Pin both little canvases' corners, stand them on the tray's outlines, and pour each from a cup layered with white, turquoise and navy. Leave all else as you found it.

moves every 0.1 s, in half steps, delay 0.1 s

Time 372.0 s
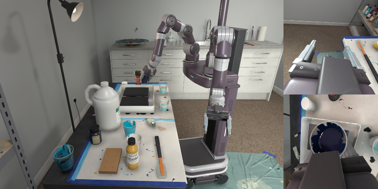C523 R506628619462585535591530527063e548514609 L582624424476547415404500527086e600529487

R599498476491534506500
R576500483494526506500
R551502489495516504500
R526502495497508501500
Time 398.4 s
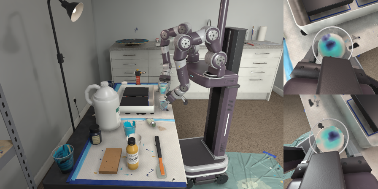C523 R543653621480571432404501529073e551543662 L537653549448579533554500584067e559539528

hold
R503502499500500500497
hold
R500502500500500500497 L501502498500500500497
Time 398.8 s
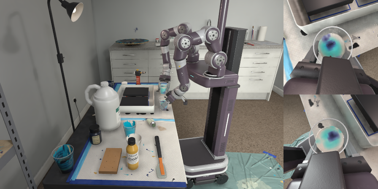C523 R543653621480571432404501529067e552543662 L537653549448579533554500584065e559539528

R500502500 L501502498500500500496
R500502500500500500497 L500502500500500500508
hold
L502502501500500500508
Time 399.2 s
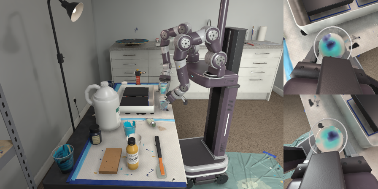C523 R543653621480571432404501529063e551543662 L537653549448579533554500584064e559539528

R500500500 L502498501502500501500
R501486498496500502500 L500484500502500504500
R499468497492500505497 L497464501504498509500
R491442495490502505496 L491440511503494514500
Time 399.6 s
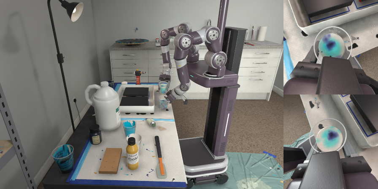C523 R543650620479569431404500530062e552542663 L537651549447578534554500584063e560538528

R478422489487502506508 L483422525503486514500
R458420484492504509500 L468426541497474510500
R440430480501506510508 L454440554489464503500
R427442477506506509500e516444435 L443456552485458498500
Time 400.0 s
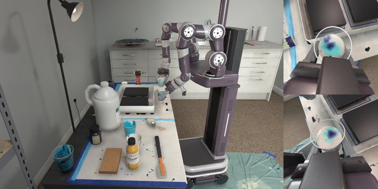C523 R536634618473565429405497532061e554530659 L531635556436574523540506592063e566526539

R418454474510508511500e510456436 L433468541484454495500e524476554
R412472472512510512500 L428482531484454492500
R408488470513512510500 L429490525485458491500
R409504473513512510500 L444500515490468494500
